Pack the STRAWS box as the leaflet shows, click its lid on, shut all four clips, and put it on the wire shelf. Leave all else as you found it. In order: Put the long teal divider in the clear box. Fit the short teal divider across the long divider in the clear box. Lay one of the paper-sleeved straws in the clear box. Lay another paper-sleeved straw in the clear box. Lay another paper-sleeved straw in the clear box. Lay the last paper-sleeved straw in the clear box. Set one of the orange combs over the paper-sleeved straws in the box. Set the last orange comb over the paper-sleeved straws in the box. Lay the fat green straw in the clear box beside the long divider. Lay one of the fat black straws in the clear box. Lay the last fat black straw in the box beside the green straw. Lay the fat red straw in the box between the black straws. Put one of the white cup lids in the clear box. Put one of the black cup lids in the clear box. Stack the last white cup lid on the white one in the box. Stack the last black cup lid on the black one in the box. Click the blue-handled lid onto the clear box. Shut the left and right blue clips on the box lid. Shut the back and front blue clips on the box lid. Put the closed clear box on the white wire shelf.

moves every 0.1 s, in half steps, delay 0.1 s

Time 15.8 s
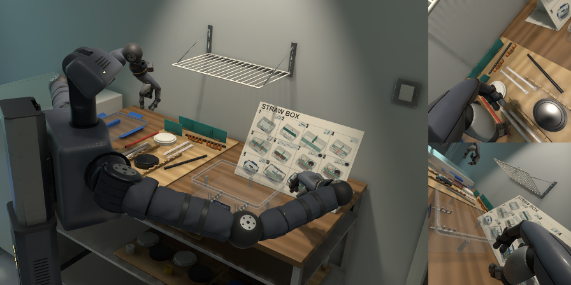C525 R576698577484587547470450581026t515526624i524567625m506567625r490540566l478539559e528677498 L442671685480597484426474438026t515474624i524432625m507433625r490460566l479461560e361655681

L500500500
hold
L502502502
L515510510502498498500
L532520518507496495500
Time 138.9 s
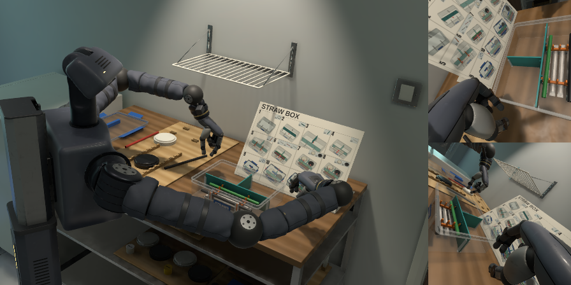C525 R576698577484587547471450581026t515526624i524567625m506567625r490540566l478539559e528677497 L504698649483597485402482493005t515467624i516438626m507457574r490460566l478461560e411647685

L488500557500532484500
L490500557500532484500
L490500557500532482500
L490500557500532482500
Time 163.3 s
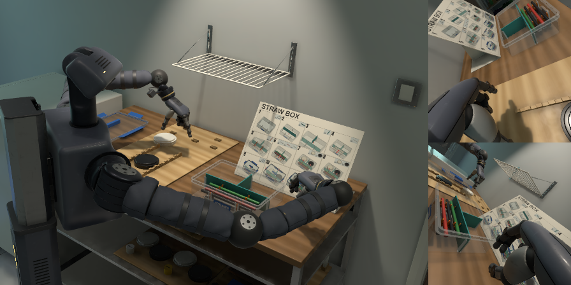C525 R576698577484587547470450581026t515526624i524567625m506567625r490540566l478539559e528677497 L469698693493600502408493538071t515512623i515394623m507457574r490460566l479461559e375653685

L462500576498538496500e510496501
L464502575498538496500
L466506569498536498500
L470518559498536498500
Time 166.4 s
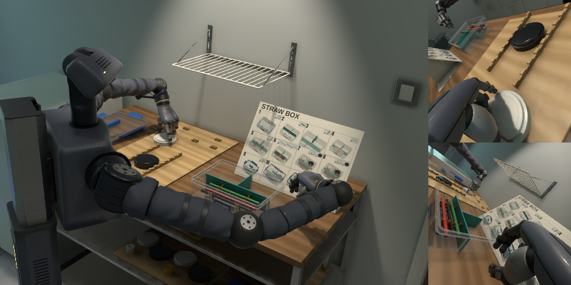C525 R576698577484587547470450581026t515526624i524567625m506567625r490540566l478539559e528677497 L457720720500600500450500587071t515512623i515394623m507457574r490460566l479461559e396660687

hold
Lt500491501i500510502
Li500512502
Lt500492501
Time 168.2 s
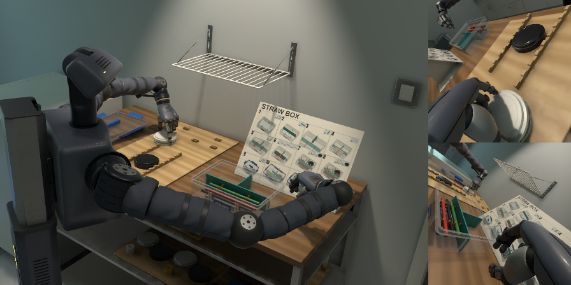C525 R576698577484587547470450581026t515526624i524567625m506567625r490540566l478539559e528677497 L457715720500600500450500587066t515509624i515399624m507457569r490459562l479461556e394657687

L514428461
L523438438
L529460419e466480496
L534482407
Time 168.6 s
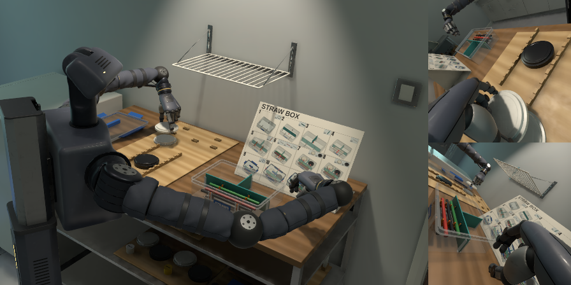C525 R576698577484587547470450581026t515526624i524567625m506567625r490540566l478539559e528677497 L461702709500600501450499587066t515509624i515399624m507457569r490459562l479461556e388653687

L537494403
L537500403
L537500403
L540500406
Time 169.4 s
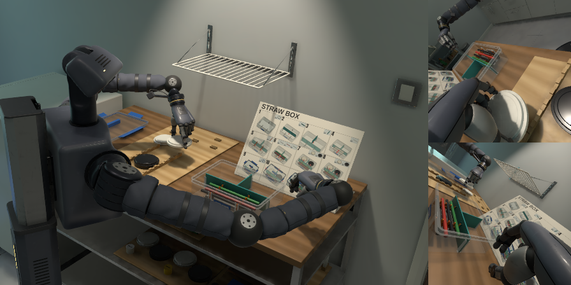C525 R576698577484587547470450582026t515526624i524567625m506567625r490540566l478539559e528677497 L480701665500600501450499587066t515509624i515399624m507457569r490459562l479461556e392651687

L565498420
L568500425
L574500431e582488489
L581500436e586488483
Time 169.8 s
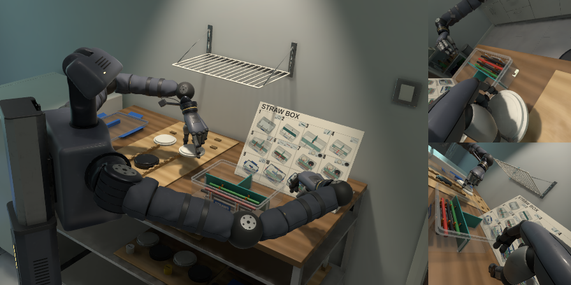C525 R576698577484587547470450582026t515526624i524567625m506567625r490540566l478539559e528677497 L493701651500600501450499587066t515509624i515399624m507457569r490459562l479461556e408649685

L585500441e589492477
L586500445e588494471
L584502447e588498465
L580506448e580502462
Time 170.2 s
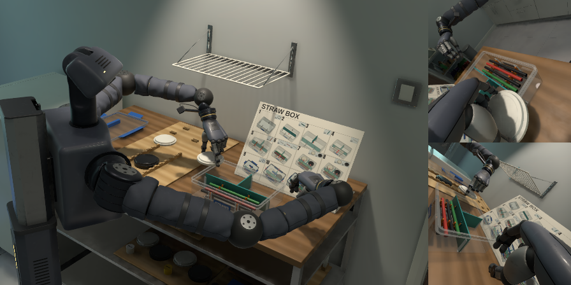C525 R576698577484587547471450582026t515526624i524567625m506567625r490540566l478539559e528677497 L513701636500600500450500587066t515509624i515399624m507457569r490459562l479461556e428648679

L569512455e566508465
L543522472e543512476
L519526490
L504516498
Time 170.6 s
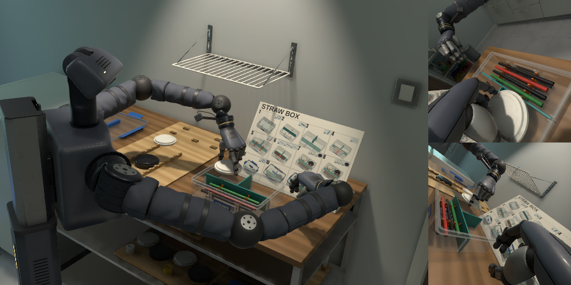C525 R577698577484587547471450581026t515526624i524567625m506567625r490540566l478539559e528677497 L524704629500600500450499587066t515509624i515399624m507457569r490459562l479461556e439650673

hold
hold
hold
L499506506
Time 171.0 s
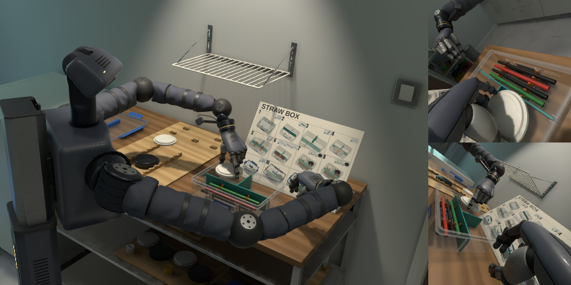C525 R576698577484587547470450581026t515526624i524567625m506567625r490540566l478539559e528677497 L524706629500600500450500587066t515509624i515399624m507457569r490459562l479461556e439650673

L499512512500498498500
L499518510
L500524504
L500532502
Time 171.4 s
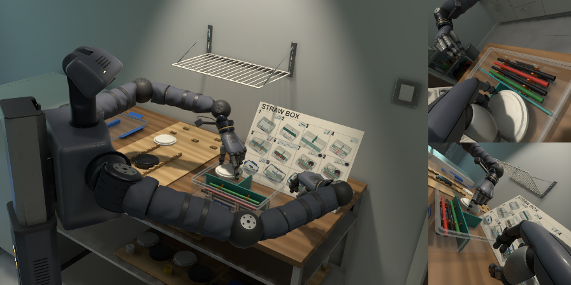C525 R576698577484587547470450581026t515526624i524567625m506567625r490540566l478539559e528677497 L524709631501600500449500586066t515509624i515399624m507457569r490459562l479461556e438653674

L500540500
L500546500e502518498
L500548500e504518496
L500538498
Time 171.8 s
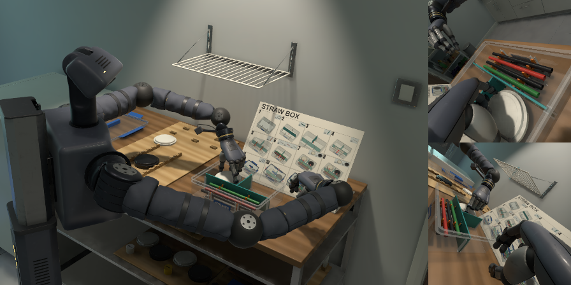C525 R576698577484587547470450581026t515526624i524567625m506567625r490540566l478539559e528677497 L524719631501600500449500586066t515509624i515399624m507457569r490459562l479461556e439657673

L500526498t499495501i500504501r500500499
L500512500t500498500i500501500r500500499
Lt500501500i500499500r500500501
Lt500502500i500498500r500500501
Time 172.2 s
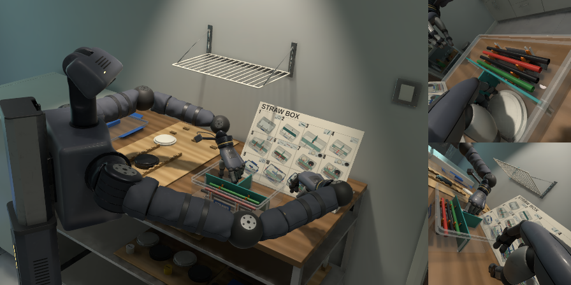C525 R576698577484587547470450581026t515526624i524567625m506567625r490540566l478539559e528677497 L524723631501600500449500586067t515510623i515398624m507457569r491459562l479461556e439659673

Lt500503499i500497500
Lt500504499i500496499
Lt500502499m500500502r500500501l500500502
Lm500500504r500500502
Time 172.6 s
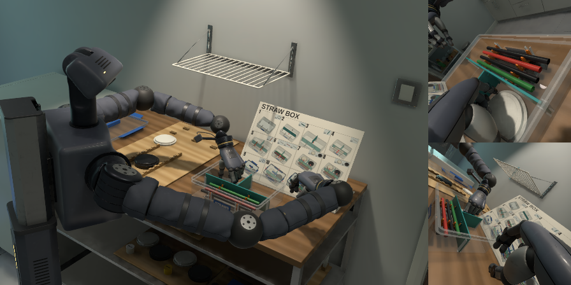C525 R576698577484587547470450581026t515526624i524567625m506567625r490540566l478539559e528677497 L524723631501600500449500586073t515513622i515394623m507457570r491459563l479461556e439659673

Lt500499500i501500500
Li500501500m500500503r499500502l500500502
hold
hold
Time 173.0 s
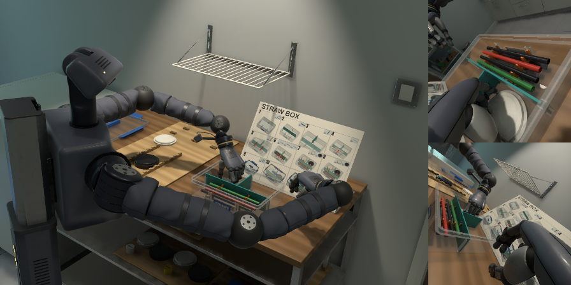C525 R576698577484587547471450581026t515526624i524567625m506567625r490540566l478539559e528677497 L524723631501600500449500586071t515512622i515397624m507457573r490459565l479461559e439659673

Li500497499r500501501
hold
hold
hold
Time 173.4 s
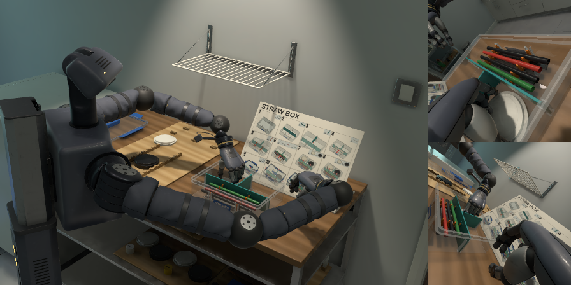C525 R576698577484587547470450581026t515526624i524567625m506567625r490540566l478539559e528677497 L524723631501600500449500586071t515512622i515396624m507457574r490460566l479461559e439659673

hold
hold
hold
hold
L498500502
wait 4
L500480500
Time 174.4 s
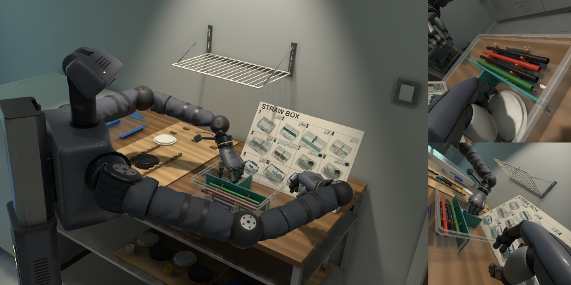C525 R576698577484587547470450581026t515526624i524567625m506567625r490540566l478539559e528677497 L524723631501600500449500586071t515512622i515396624m507457574r490460566l479461559e439659673

L500456500
L500430500
L496418500e492456503
L481422506500494500500e477454512
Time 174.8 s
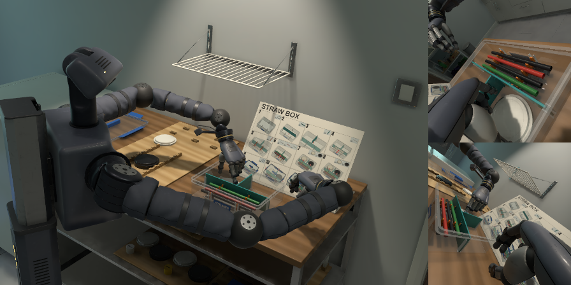C525 R576698577484587547471450581026t515526624i524567625m506567625r490540566l478539559e528677497 L524709631501600501449500586071t515512622i515396624m507457574r490460566l479461559e438652674

L462438516500488502500e455460521
L447464524500478500500e436468529
L437486527500468500500
L424496530498466500500
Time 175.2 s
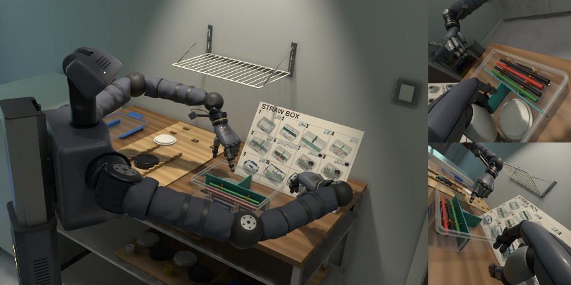C525 R576698577484587547471450581026t515526624i524567625m506567625r490540566l478539559e528677497 L515701635501600501439500579071t515512623i515396624m507457574r490460566l479461559e424645680

L416498533498466500500
L412500537500464502500
L409500539500464502500e388494516
L409500539498466500500e387500508
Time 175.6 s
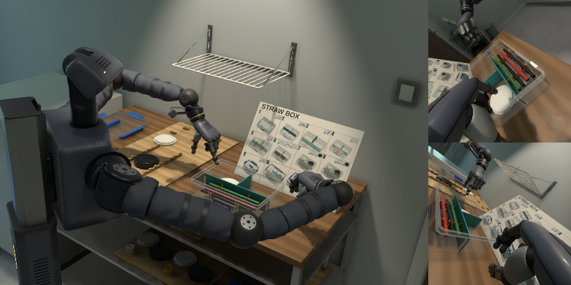C525 R576698577484587547470450581026t515526624i524567625m506567625r490540566l478539559e528677497 L496700643501600501420500560071t515512623i515396624m507457574r490460566l479461559e401644686

L410500537498466502500
L410502537500466502500
L409502539500466502500
L407500538500466502500
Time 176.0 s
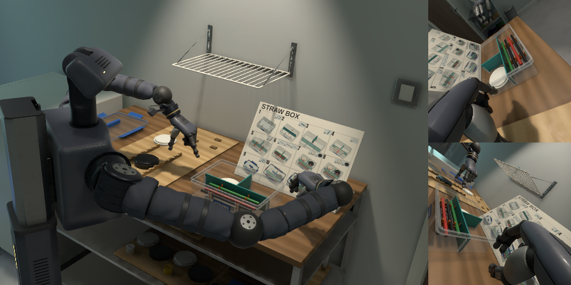C525 R576698577484587547471450581026t515526624i524567625m506567625r490540566l478539559e528677497 L477701651501600500407501536071t515512623i515396624m507457574r490460566l479461559e375649685

L409500539500466502500
L414502537500464502500
L418508535500464502500
L428518531500466502500
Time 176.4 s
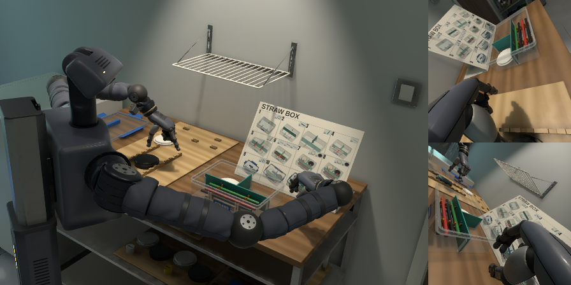C525 R576698577484587547470450581026t515526624i524567625m506567625r490540566l478539559e528677497 L457701660501600500400501510071t515512623i515396624m507457574r490460566l479461559e352660676

L441530526500466502500
L456544519502468502500e456530463
L470554513502472502500e471526473
L485548506500482502500e485510486
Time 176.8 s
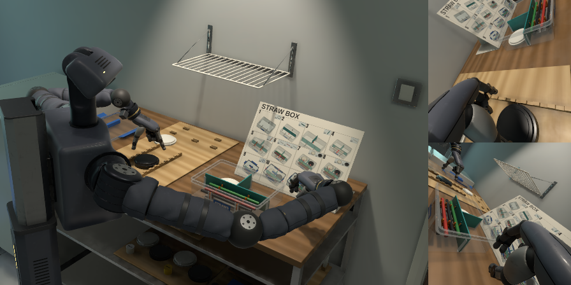C525 R576698577484587547470450581026t515526624i524567625m506567625r490540566l478539559e528677497 L445709665501600500401501485071t515512623i515396624m507457574r490460566l479461559e341667668

L496536502500492500500
L500520500
hold
hold
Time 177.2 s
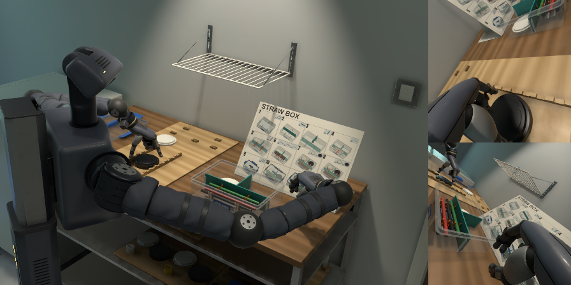C525 R576698577484587547470450581026t515526624i524567625m506567625r490540566l478539559e528677497 L444715666501600500402500479071t515512623i515396624m507457574r490460566l479461559e340667667

hold
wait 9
L500512502
L500522504500498502500
L500522502
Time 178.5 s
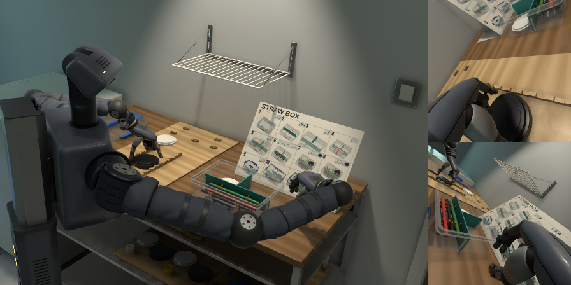C525 R576698577484587547470450581026t515526624i524567625m506567625r490540566l478539559e528677497 L444718666500600500402500478071t515512623i515396624m507457574r490460566l479461559e340666667

L500518500
L500512500
L500504500
hold
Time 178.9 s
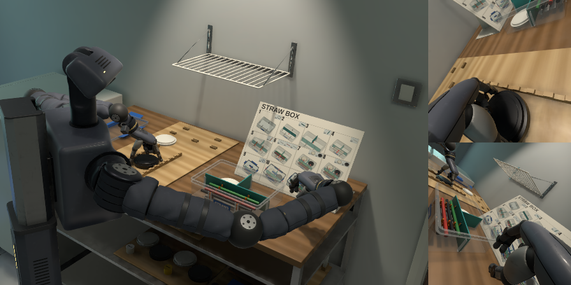C525 R576698577484587547470450581026t515526624i524567625m506567625r490540566l478539559e528677497 L444720666500600500402500478071t515512623i515396624m507457574r490460566l479461559e341666668

Lt500490502i500504501
Lt500489502i500505501
Lt500493502i500502501
Lt500492502i500503501m500500499r500500499l500500499
Lm500500497r500500498l500500498
Lr500500497l500500497
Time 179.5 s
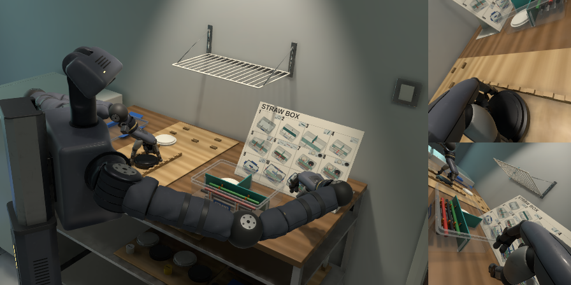C525 R576698577484587547470450581026t515526624i524567625m506567625r490540566l478539559e528677497 L444720666500600500402500478067t515509623i515397625m507457573r490460565l478461559e341666668

Lm500500497
hold
Lr500499498
hold
L500498500
L500496500
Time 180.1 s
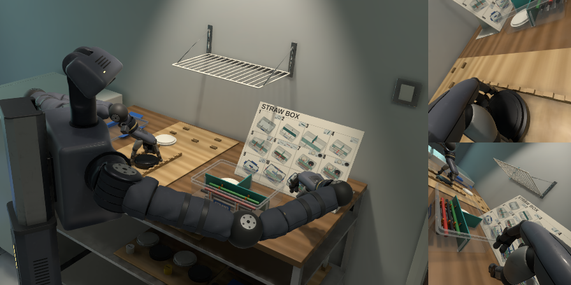C525 R576698577484587547470450581026t515526624i524567625m506567625r490540566l478539559e528677497 L444720666500600500402499478067t515509624i515397625m507457570r490459562l478461556e341666668

L500492500
L500486500
L500472500500506500500
L504456496500510500500
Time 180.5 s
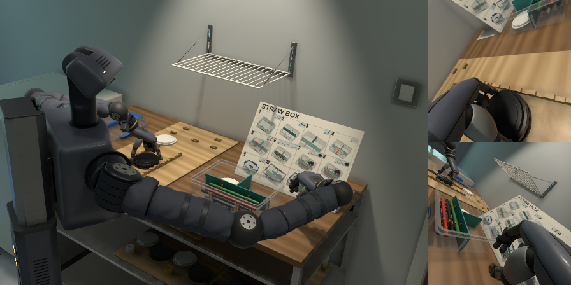C525 R576698577484587547470450581026t515526624i524567625m506567625r490540566l478539559e528677497 L444717666500600500402500480067t515508624i515397625m507457570r490459562l478461556e340666668

L519438490500520500500
L536428482500530500500
L562440470500532500500
L581462460500532500500
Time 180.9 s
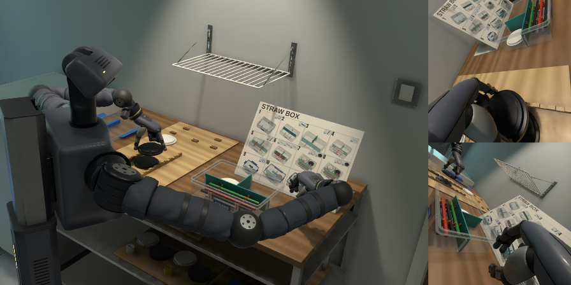C525 R576698577484587547470450581026t515526624i524567625m506567625r490540566l478539559e528677497 L454702661500600500400500502067t515508624i515397625m507457570r490459562l478461556e349661674

L591482456500532500500
L593496454500530500500
L593500454500528500500e617446535
L593500454498526498500e616450523
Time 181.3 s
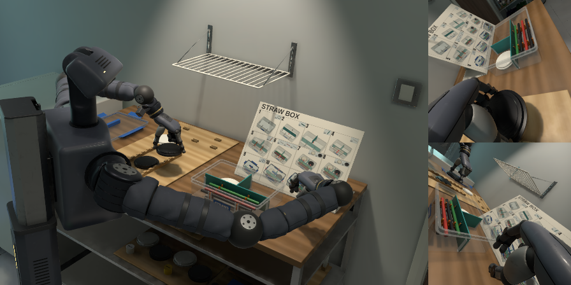C525 R576698577484587547470450582026t515526624i524567625m506567625r490540566l478539559e528677497 L472701652499600500402499522067t515508624i515397625m507457570r490459562l478461556e374649685

L595500454500526498500e617458513
L596502452500526500500e620472505
L593500454500526498500e613478496
L593500454498528498500e610484488
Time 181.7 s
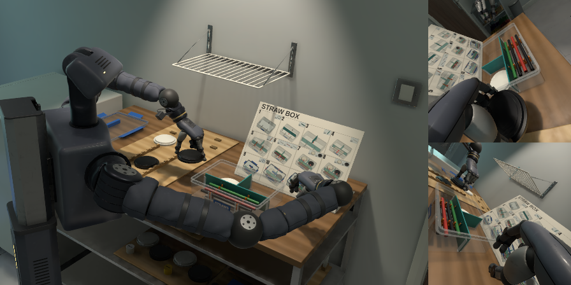C525 R577698577484587547470450582026t515526624i524567625m506567625r490540566l478539559e528677497 L496701640499600501410499544067t515508624i515397625m507457570r490459562l478461556e400642685

L593500454498528498500
L595500454500526498500
L595502456500526498500
L593502456500528498500
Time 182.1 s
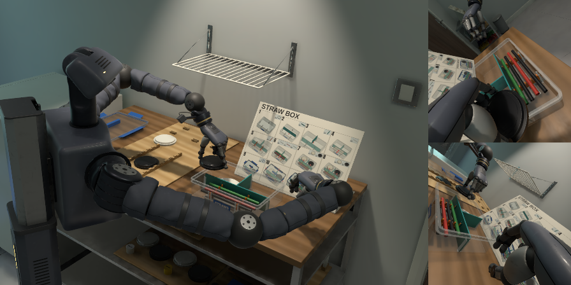C525 R576698577484587547470450582026t515526624i524567625m506567625r490540566l478539559e528677497 L517701629499600500421499562067t515508624i515397625m507457570r490459562l478461556e425642680

L591500456500528500500e600518452
L593500454500526500500e601522442
L595500454500528498500e600528432
L593502456500528498500e595528422
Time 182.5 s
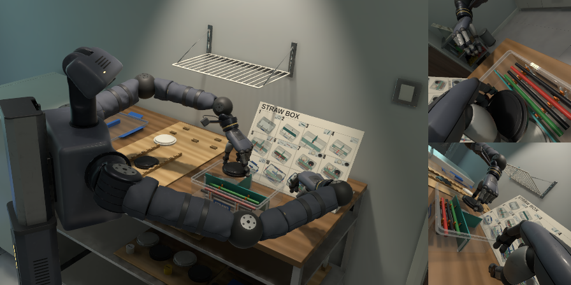C525 R576698577484587547470450582026t515526624i524567625m506567625r490540566l478539559e528677497 L535701620499600500434499576067t515508624i515397625m507457570r490459562l478461556e447648667

L585508459500526498500e588532415
L570514465500524498500e573532415
L543522478500516498500e547524441
L519526492
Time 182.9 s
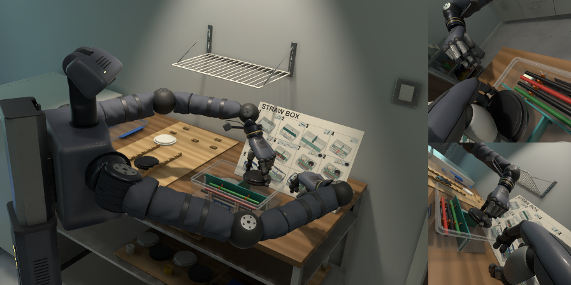C525 R577698577484587547471450581026t515526624i524567625m506567625r490540566l478539559e528677497 L549704612499600500449500586067t515508624i515397625m507457570r490459562l478461556e463654649

L506516501
L500506504500500498500
L500500502
hold
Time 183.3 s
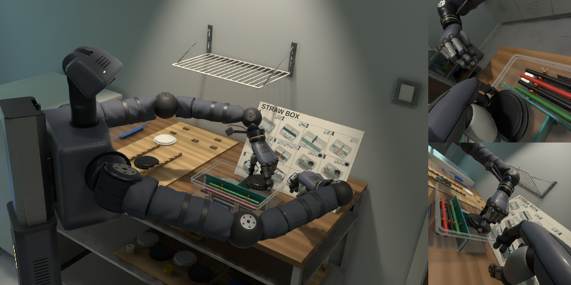C525 R576698577484587547470450581026t515526624i524567625m506567625r490540566l478539559e528677497 L550706612500600500449500586067t515508624i515397625m507457570r490459562l478461556e463656648

hold
L504508500500500502500
L506518501
L506528499
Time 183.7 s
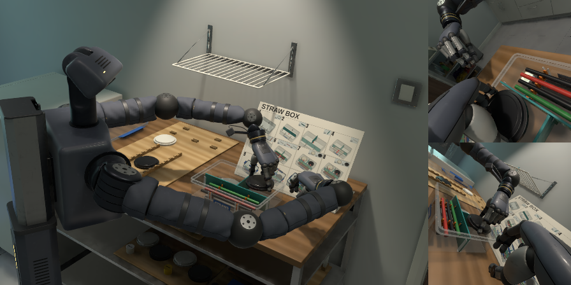C525 R576698577484587547470450581026t515526624i524567625m506567625r490540566l478539559e528677497 L551708612499600500449500586067t515508624i515397625m507457570r490459562l478461556e464657647

L502536500
L500548500
L500554502
L500546500
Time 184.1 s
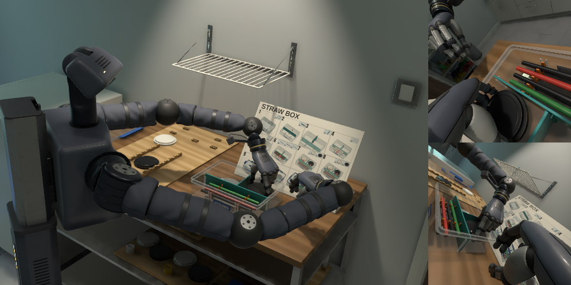C525 R576698577484587547470450581026t515526624i524567625m506567625r490540566l478539559e528677497 L551718612499600500449500586067t515508624i515397625m507457570r490459562l478461556e465663646

L500532500t500496501m500500499
L500514500t500499500i500501500m500500499
L498504500t500501500i500499500m500500501
Lt500502500i500497499m500500501
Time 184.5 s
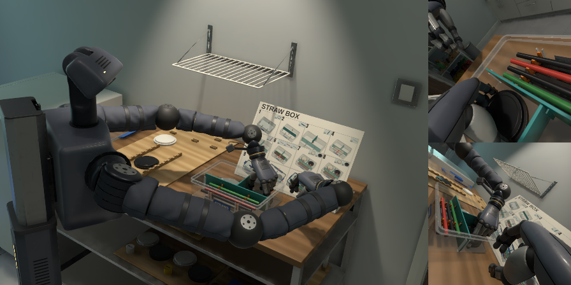C525 R576698577484587547470450581026t515526624i524567625m506567625r490540566l478539559e528677497 L551723612499600500449500586068t515510623i515398625m507457569r490459562l478461556e465665645

Lt500502500
Lt500502500
Lt500502499m500500501r500500501l500500501
Lm500500502r500500502l500500502
